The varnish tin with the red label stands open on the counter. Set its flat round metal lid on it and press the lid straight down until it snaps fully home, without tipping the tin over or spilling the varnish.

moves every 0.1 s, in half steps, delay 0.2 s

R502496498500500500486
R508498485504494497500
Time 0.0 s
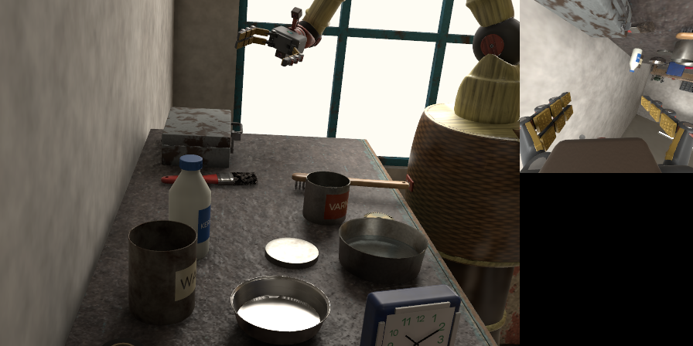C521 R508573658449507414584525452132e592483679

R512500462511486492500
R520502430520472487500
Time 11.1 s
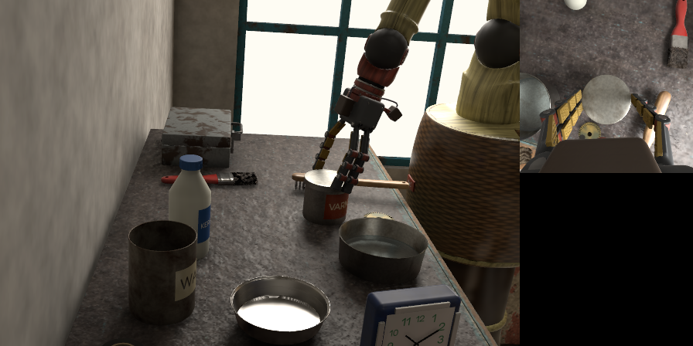C521 R547615552469594488465500594099e616465600

R503484504
R503484504500500500500
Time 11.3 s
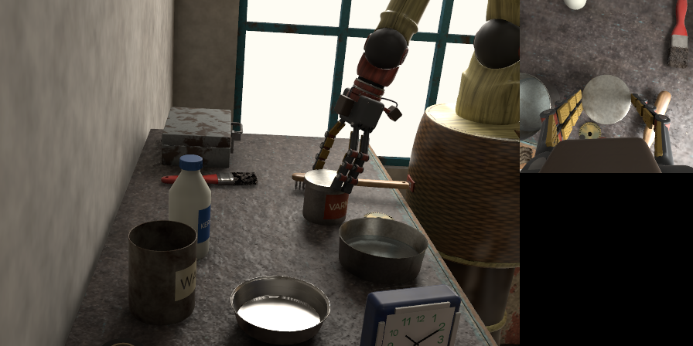C521 R547615552469594489466500594099e616465600

hold
hold
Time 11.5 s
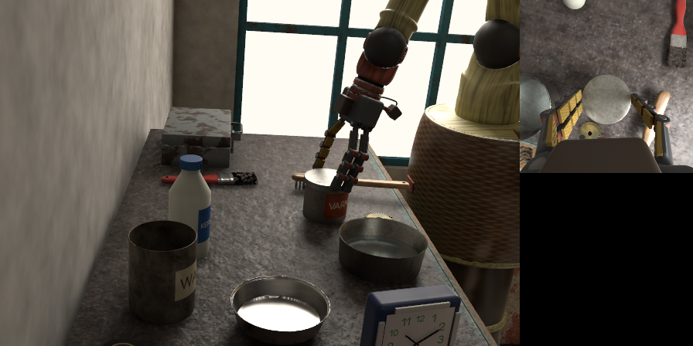C521 R547614552469595490466499594099e617465600

hold
R502498500
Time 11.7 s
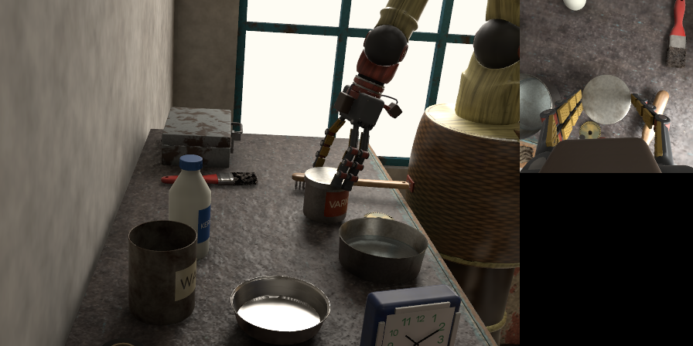C521 R547613552469595489466500594099e617464601

R502502502
R502504502
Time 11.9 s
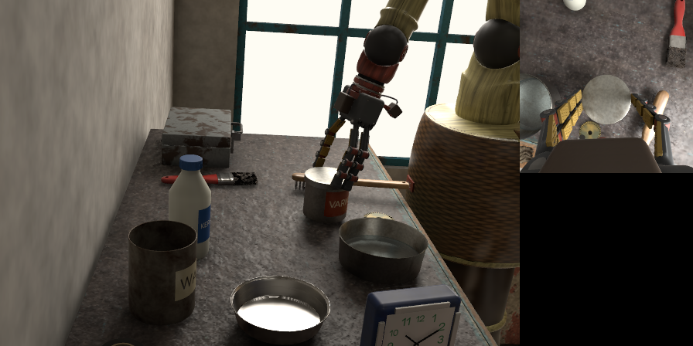C521 R547613552469595489466500594099e617464601

R502502502
R502500502
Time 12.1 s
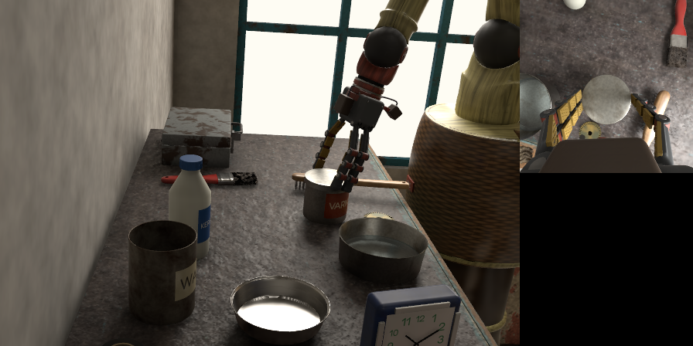C521 R547614552469595489466500594099e617464600

hold
hold
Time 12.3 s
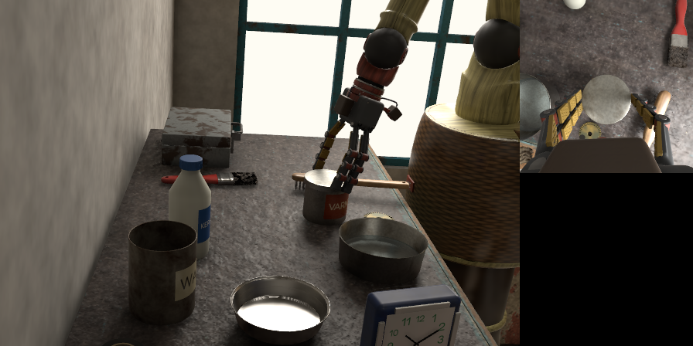C521 R547615552469594489466500594099e616465600

R502500502500500500516
hold
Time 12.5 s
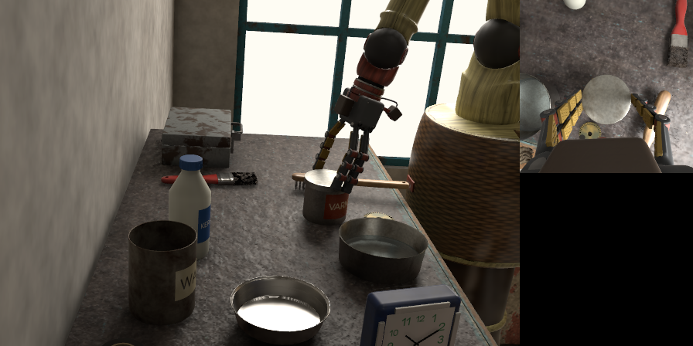C521 R547615552469594489466500594099e616465600

hold
hold
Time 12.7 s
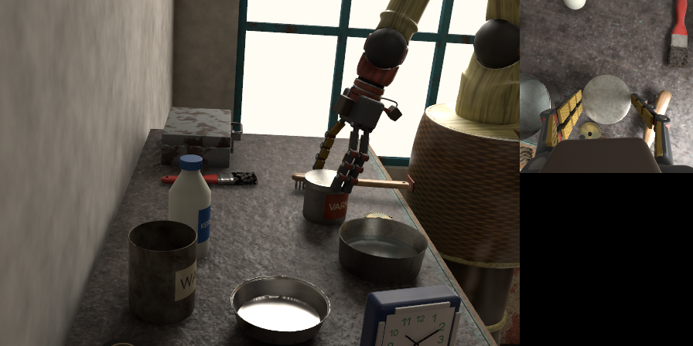C521 R547615552469594489466500594100e616465600

hold
hold
